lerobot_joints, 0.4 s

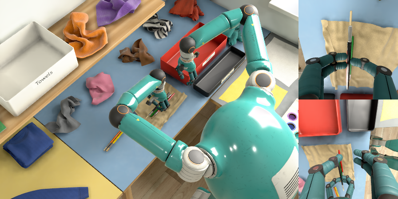R joints 130 77 -92 123 -74 80 71, 428 -180 136, -2 0 -100, -100 0 2, 27, tips 0 -22 146, 12 21 147, -12 21 147. L joints 124 38 -92 98 -83 74 86, 469 -17 49, 1 0 -100, 100 2 1, 6, tips 0 13 129, 12 -10 130, -12 -10 130. Torso joints 362. Base. Camera -223 768 1614, 39 -41 -82, -76 -65 -4
{"right_j1.pos": 129.6, "right_j2.pos": 77.2, "right_j3.pos": -91.6, "right_j4.pos": 123.2, "right_j5.pos": -74.3, "right_j6.pos": 79.8, "right_j7.pos": 71.5, "right_grip.pos": 21, "right_thumb_x.pos": 0.0, "right_thumb_y.pos": -22.5, "right_thumb_z.pos": 145.8, "right_index_x.pos": 11.5, "right_index_y.pos": 21.3, "right_index_z.pos": 146.9, "right_middle_x.pos": -11.5, "right_middle_y.pos": 21.3, "right_middle_z.pos": 146.8, "left_j1.pos": 124.3, "left_j2.pos": 38.3, "left_j3.pos": -92.5, "left_j4.pos": 98.1, "left_j5.pos": -83.0, "left_j6.pos": 73.7, "left_j7.pos": 86.3, "left_grip.pos": 4, "left_thumb_x.pos": 0.0, "left_thumb_y.pos": 12.9, "left_thumb_z.pos": 129.1, "left_index_x.pos": 11.5, "left_index_y.pos": -10.0, "left_index_z.pos": 130.3, "left_middle_x.pos": -11.5, "left_middle_y.pos": -9.6, "left_middle_z.pos": 130.4, "t1.pos": 362.0, "forward.pos": 0.0, "left.pos": 0.0, "turn_left.pos": 0.0}

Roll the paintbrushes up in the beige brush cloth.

{"right_j1.pos": 129.6, "right_j2.pos": 77.2, "right_j3.pos": -91.6, "right_j4.pos": 123.2, "right_j5.pos": -74.2, "right_j6.pos": 79.8, "right_j7.pos": 71.5, "right_grip.pos": 21, "right_thumb_x.pos": 0.0, "right_thumb_y.pos": -22.6, "right_thumb_z.pos": 145.8, "right_index_x.pos": 11.5, "right_index_y.pos": 20.8, "right_index_z.pos": 146.8, "right_middle_x.pos": -11.5, "right_middle_y.pos": 21.5, "right_middle_z.pos": 146.8, "left_j1.pos": 123.9, "left_j2.pos": 30.8, "left_j3.pos": -92.2, "left_j4.pos": 92.8, "left_j5.pos": -83.5, "left_j6.pos": 73.5, "left_j7.pos": 88.6, "left_grip.pos": 0, "left_thumb_x.pos": 0.0, "left_thumb_y.pos": 10.3, "left_thumb_z.pos": 128.0, "left_index_x.pos": 11.5, "left_index_y.pos": -7.6, "left_index_z.pos": 129.3, "left_middle_x.pos": -11.5, "left_middle_y.pos": -7.1, "left_middle_z.pos": 129.3, "t1.pos": 362.0, "forward.pos": 0.0, "left.pos": 0.0, "turn_left.pos": 0.0}
